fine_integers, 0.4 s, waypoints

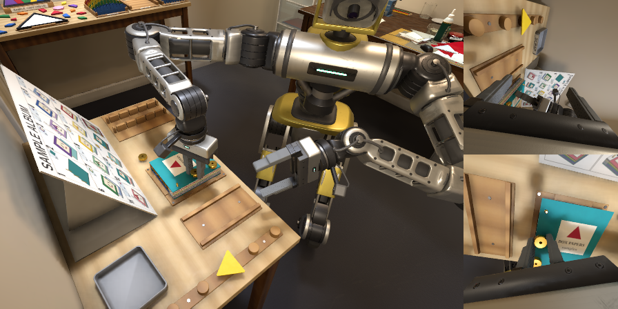R 372 -274 56, 0 0 -100, -18 -98 0, 24. L 412 -93 138, 56 -78 -29, 25 -17 95, 110. Base. Camera 796 -59 582, -69 -19 -70, -30 95 4
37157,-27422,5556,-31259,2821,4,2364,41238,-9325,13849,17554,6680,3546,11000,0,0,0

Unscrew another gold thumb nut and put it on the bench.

37220,-27404,5956,-30127,-8782,48,0,41254,-9349,13873,17555,6681,3548,11000,-11,2,-1
